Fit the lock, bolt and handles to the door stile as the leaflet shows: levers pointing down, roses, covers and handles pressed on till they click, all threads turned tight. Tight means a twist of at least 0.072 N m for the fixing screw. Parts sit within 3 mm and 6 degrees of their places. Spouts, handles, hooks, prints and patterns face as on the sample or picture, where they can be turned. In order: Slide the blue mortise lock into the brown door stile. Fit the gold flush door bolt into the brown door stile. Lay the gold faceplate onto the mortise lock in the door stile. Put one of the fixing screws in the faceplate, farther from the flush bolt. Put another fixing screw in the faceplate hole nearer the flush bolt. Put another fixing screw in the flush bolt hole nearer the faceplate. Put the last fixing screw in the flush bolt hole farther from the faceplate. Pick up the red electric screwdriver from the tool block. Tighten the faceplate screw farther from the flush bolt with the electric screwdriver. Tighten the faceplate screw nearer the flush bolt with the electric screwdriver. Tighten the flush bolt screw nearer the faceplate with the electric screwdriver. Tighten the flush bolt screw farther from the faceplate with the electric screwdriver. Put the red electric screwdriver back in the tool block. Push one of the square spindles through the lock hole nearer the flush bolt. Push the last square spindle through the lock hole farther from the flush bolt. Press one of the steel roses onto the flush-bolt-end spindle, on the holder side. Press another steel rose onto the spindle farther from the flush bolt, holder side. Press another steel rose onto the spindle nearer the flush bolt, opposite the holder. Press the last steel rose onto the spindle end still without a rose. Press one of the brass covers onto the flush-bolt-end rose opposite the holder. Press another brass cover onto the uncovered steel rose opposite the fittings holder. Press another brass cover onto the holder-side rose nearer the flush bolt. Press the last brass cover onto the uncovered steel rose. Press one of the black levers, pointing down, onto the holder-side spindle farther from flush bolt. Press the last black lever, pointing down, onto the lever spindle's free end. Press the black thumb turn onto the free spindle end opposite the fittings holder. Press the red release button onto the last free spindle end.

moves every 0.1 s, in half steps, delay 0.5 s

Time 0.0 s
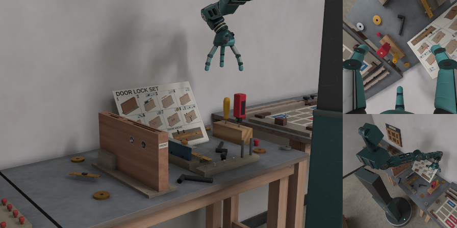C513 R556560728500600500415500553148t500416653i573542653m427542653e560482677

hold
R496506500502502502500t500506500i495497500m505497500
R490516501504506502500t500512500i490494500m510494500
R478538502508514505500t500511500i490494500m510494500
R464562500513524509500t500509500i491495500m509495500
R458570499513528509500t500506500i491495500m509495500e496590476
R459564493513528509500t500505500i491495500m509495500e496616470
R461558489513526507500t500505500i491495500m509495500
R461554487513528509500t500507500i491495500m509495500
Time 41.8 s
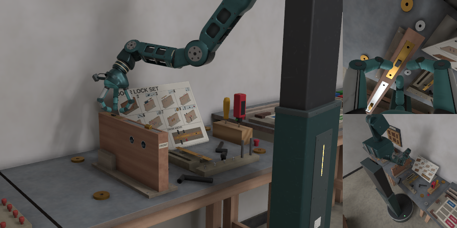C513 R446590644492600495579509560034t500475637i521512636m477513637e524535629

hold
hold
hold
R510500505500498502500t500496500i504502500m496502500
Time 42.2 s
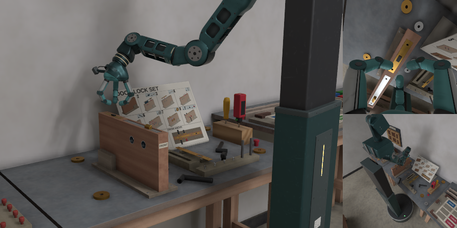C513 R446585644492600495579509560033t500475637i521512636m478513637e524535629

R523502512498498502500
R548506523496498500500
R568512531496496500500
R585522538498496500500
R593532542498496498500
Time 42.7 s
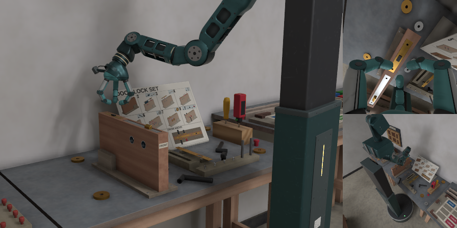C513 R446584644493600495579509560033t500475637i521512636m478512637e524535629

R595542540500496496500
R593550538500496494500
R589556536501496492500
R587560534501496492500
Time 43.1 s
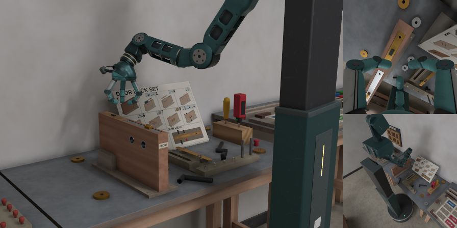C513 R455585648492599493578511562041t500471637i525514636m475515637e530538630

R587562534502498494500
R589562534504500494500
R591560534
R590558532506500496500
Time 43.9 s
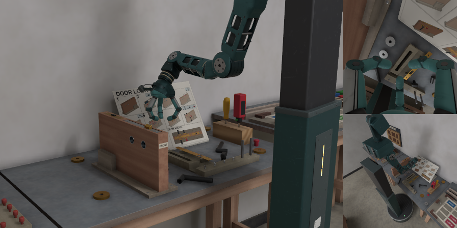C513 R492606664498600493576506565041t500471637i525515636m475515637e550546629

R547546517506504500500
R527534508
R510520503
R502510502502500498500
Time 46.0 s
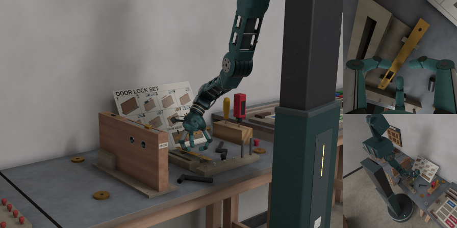C513 R522640674500600500578500562041t500471637i525515636m475515637e558546633

Rt500507500i496498500m505497500
hold
Ri496498500m505497500
Rt500498500i496498500m505497500
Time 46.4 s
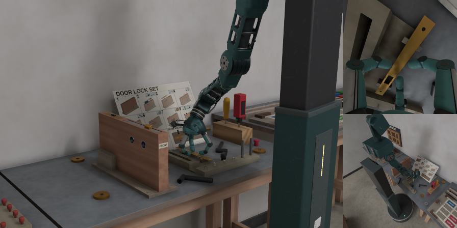C513 R522643674500600500578500562041t500471637i525515636m475515637e556545637

Ri496498500
Rt500498499i498499500m501499499
Rt500503499i498499499m503498498
Rt500505498i496498497m504497497
hold
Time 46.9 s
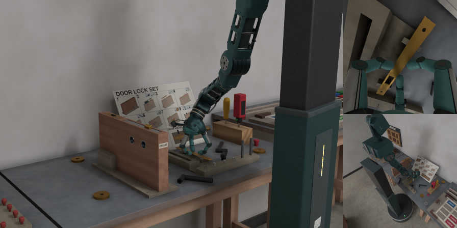C513 R522643674500600500578500562032t500477637i522513636m479512637e556545637

Rt500504499
hold
R500502500
hold
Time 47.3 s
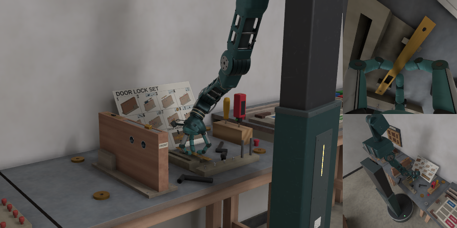C513 R522643674500600500578500562027t500476636i518511636m483510636e556545637

hold
R500496500
R500488500
R500476500
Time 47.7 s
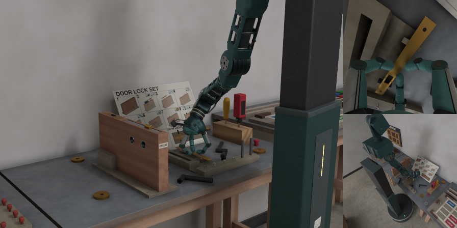C513 R522643674500600500578500562025t500477636i518510635m484509635e556545637

R498464496
R487452483500502498500
R474440468498502494500
R458432449498500494500
R449430435498498494500
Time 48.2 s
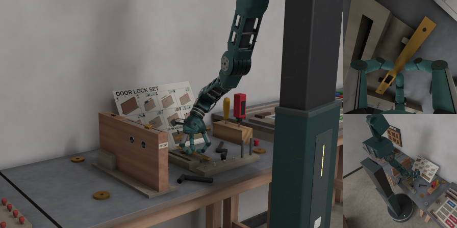C513 R522641674500600500578500562025t500477637i518510635m484509635e557545636

R449430427496498494500
R449428425496498496500
R451428423496498498500
R451428423
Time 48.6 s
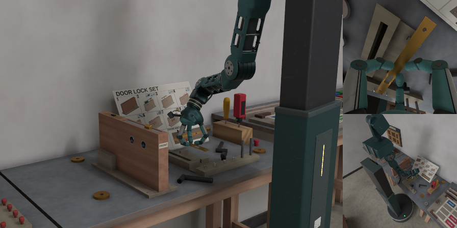C513 R519631669502600499579499561024t500477637i518510635m484509635e559548627

R451428425
R449428425498502500500
R447430425
R443432426500502502500
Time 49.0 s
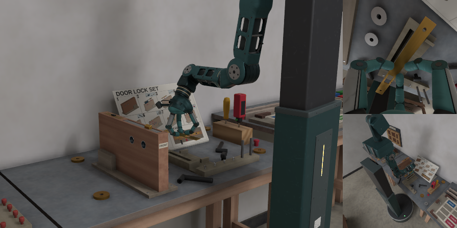C513 R508616654506600498578497563024t500477637i517510635m484509635e561549618

R443436424500502506500
R442440422501502508500
R444450422503500508500
R449464425502500506500
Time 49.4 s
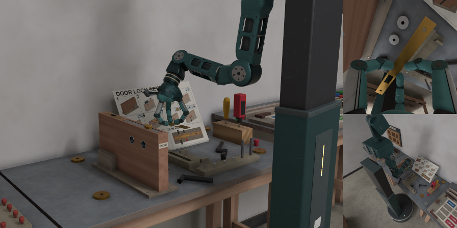C513 R498601639506600497578497563024t500477637i517510635m484509635e561550613

R462486442502500504500
R476504466
R489512485500498502500
R496508496
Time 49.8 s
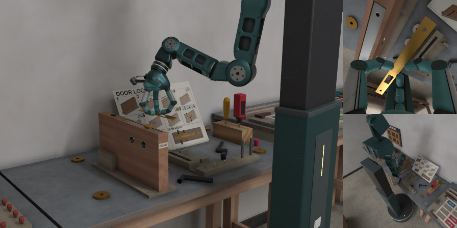C513 R486588623503600498579499562024t500477637i517510635m484509635e558550612

hold
R502502502
hold
hold
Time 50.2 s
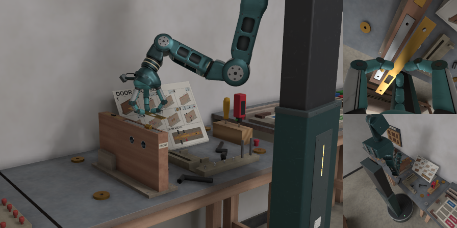C513 R478586612501600500578499562024t500477637i517510635m484509635e554549611

hold
R496506494
R489512489
R485516485
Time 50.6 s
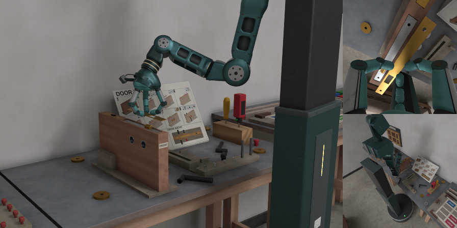C513 R478587612500600500578500563024t500477637i517510635m484509635e554549611

R483516483500498500500
R487518485
R491518491
R498516496
R500512500
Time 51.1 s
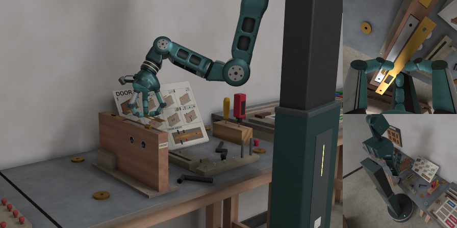C513 R477588611500600500578500563024t500477637i517510635m484509635e554549611

R500506502
R498504504
hold
R498502502
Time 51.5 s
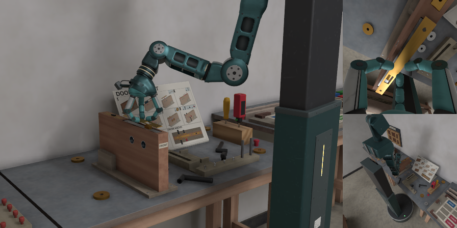C513 R475592608500600500578500563024t500477637i517510635m484509635e552549610

R500502500
R502504500
R502506498
R500508500
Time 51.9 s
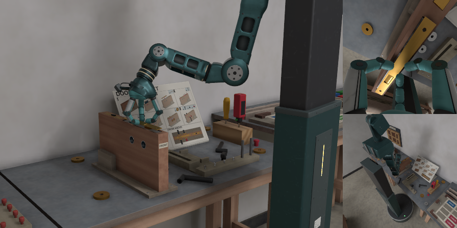C513 R474594609500600500577500563024t500477637i517510635m484509635e552549610

hold
hold
R500500500
hold
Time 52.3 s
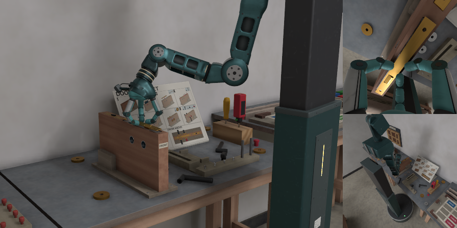C513 R474595609500600500577500563024t500477637i517510635m484509635e552549610

hold
Rt500502499i499499500m501500500
Rt500500499i502501501m497502501
Rt500498499i504502501m495503501
Rt500498500m494503501
Ri503502501m496502501
hold
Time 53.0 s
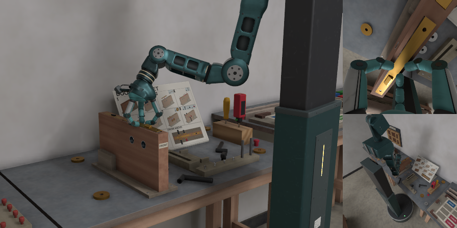C513 R474596609500600500577500563024t500477637i517510635m484509635e553549610

R500490500
R500480500
R500462500
R500454500
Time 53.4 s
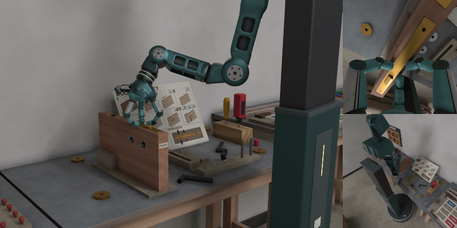C513 R474596609500600500577500563031t500476636i520512636m480512636e553549610

R500458500
R500472500
R500482500
R500490500
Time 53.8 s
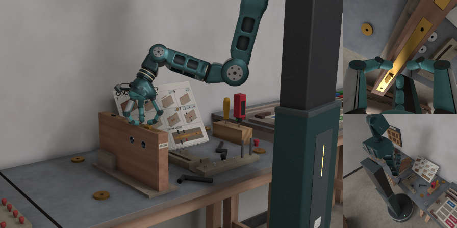C513 R474594609500600500577500563033t500475637i522512637m478513637e552549610

hold
hold
hold
Rt500498502i502501502m498501502
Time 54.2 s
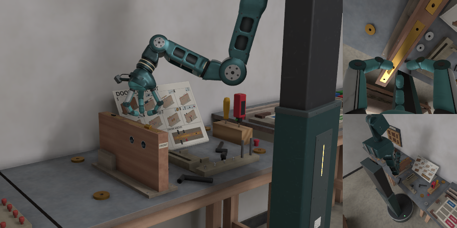C513 R474586609500600500577500563033t500475637i522512637m478513637e550548611

Rt500486511i513507511m488507511
Rt500465517i531518517m469518517
Rt500451513i542524513m458524513
Rt500462505i537521505m463521505
Rt500475498i523513498m477513498
Rt500489498i510506498m490506498
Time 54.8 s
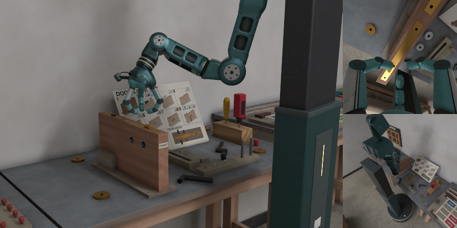C513 R474584609500600500577500563034t500474637i522513637m478513637e550548611

hold
hold
hold
R510494505t500510500i495497500m505497500
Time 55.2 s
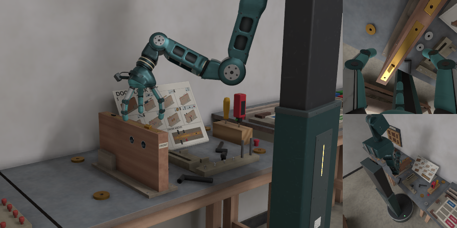C513 R474584609500600500577500563129t500427654i563536655m437536655e550548611

R523490512502504500500t500513500i490494500m510494500
R544484523508508499500t500511500i490494500m510494500
R565482536512510499500t500507500i491495500m509495500
R583488546514512497500t500505500i491495500m510494500
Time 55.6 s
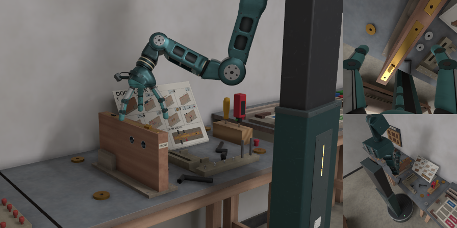C513 R474584609500600500577500563148t500416652i573542652m427542652e550548611

R590504554518514495500t500504500i491495500m510494500
R584532554519508491500t500505500i491495500m510495500
R574560551519500487500t500507500i490495500m510494500
R559584540513488483500t500508500i490494500m510494500
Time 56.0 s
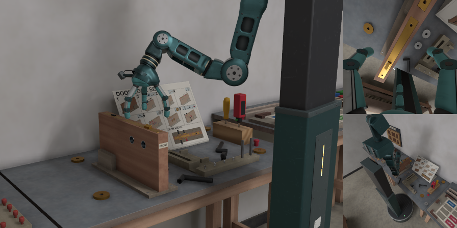C513 R479583611500600502579499561130t500428653i564537653m436537653e554549611

R550596529507478481500t500508500i490494500m510494500
R551600515499466482500t500508500i490494500m510494500
R559596506489456485500t500508500i490494500m510494500
R570588503479450491500t500508500i489494500m511494500
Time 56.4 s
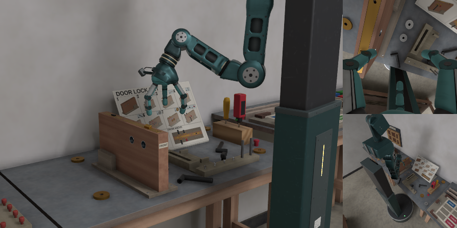C513 R496584622503599513583490554109t500434653i553531653m448530653e568550608

R580580502472450500500t500510500i489494500m511494500
R580572500473458510500t500512500i489494500m511494500
R570566499477466516500t500512500i489493500m511494500
R548552499485478515500t500513500i489493500m511493500
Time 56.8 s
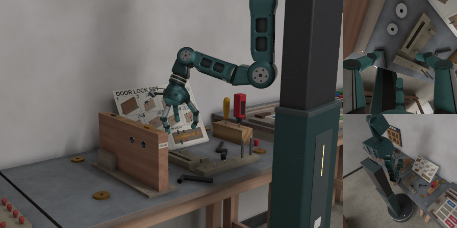C513 R508602628513597520573477565083t500444653i541524653m460523653e575550606

R526538498493486513500t500513499i489494499m507496499
R510522499t500513499i494497499m506497499
R502512502t500513500i496498500
R500504502t500501500i497499499
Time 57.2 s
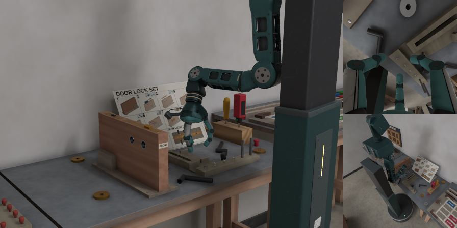C513 R524619628509599507547490588056t500456653i529517653m472516653e578549600

R500502502500500500500t500502498i492496497m508496497
Rt500504500i499500500m501499500
Rt500504499i498499499m502499499
Rt500505499i497498498m503498498
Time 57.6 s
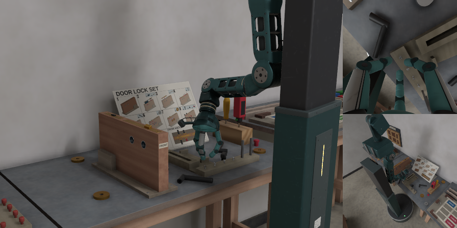C513 R531628627500600500537500593028t500473652i517510652m482510652e578549597

Rt500502500i502501501m498501501
R498502500t500501500i499500500m501500500
R498512500t500499501i504502502m497502502
R498524500t500500501i499500500m501500500
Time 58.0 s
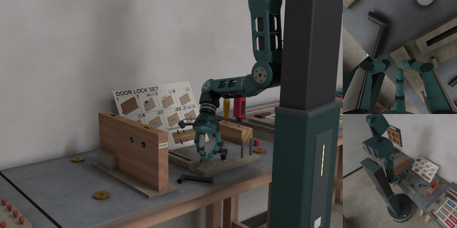C513 R531628628500600500537500593016t500479651i512507651m488507651e578549597

R498532500t500503499i496497498m504497498
R496536500t500501501i502501501m498501501
R498532500
R500526500t500500501i501500502m499501502
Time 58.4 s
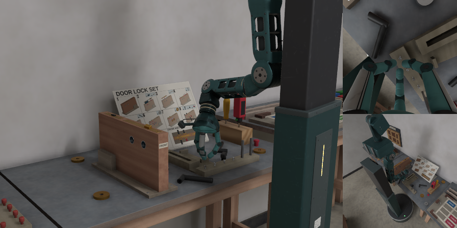C513 R530629628500600500537500593014t500483651i512507651m487507651e578549597

R500516500t500505500i497498501m503498501
R500508500t500506500
Rt500505500i495497500m505497500
Rt500505500i495497500m505497500
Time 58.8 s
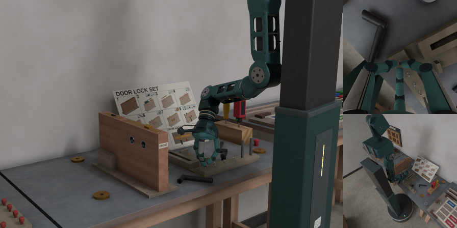C513 R530636628500600500537500593013t500484652i512507651m488507651e576550599

Rt500501499i498499499m502499499
Rt500504497i495497496m505497496
Rt500508496i490494494m509495494
Rt500509495i489493493m511494493
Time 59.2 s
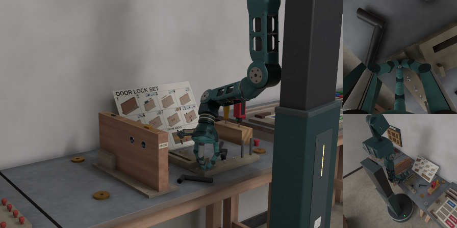C513 R530638628500600500537500593008t500488653i511506653m489506653e575550600

R502500498
R502490500t500508496
R500478498
R494464496498498498500
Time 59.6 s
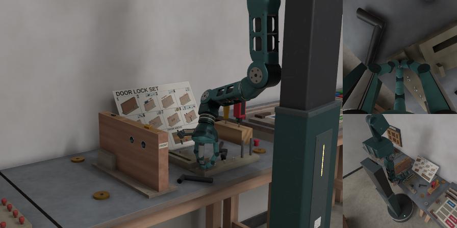C513 R530638628500600500537500593005t500489652i509505652m490506652e575550600

R487452491496494494500
R473438482493492492500
R458428471493490492500
R449422461493490492500
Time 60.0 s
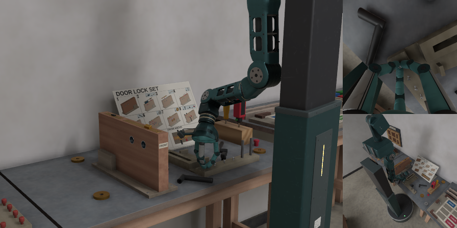C513 R530637628500600500537500593004t500490652i509505652m491505652e575550600

R447420454496492494500
R446418450496494496500
R448418447498496498500
R448420449
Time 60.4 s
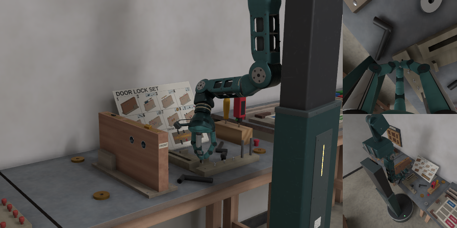C513 R526626625504600497533501594004t500490652i509505652m491505652e576550600

R448420449500502502500
R446422450502504502500
R442424448504506504500
R440428446504506504500
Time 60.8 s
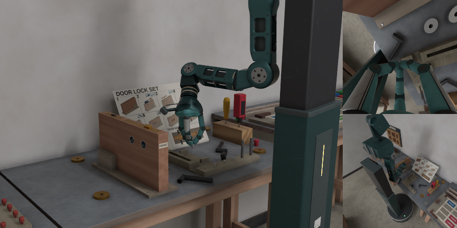C513 R515609616508600495528502596004t500490652i509505652m491505652e575550604

R438436442502508506500
R440458440502508506500
R446480444503508508500
R463502462500506506500
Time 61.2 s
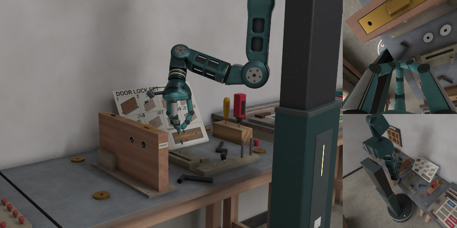C513 R504593605507600497529501596004t500490652i509505652m491505652e569550608

R481516481500504504500
R492516495
R498510498498502502500
R500504500
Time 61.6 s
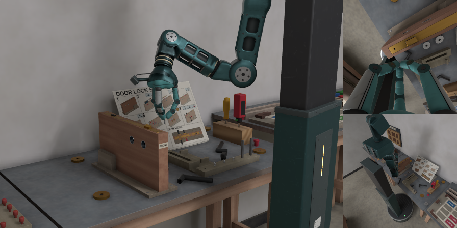C513 R492582593503600500534499594004t500490652i509505652m491505652e558550609

hold
hold
R498506500
R496510502
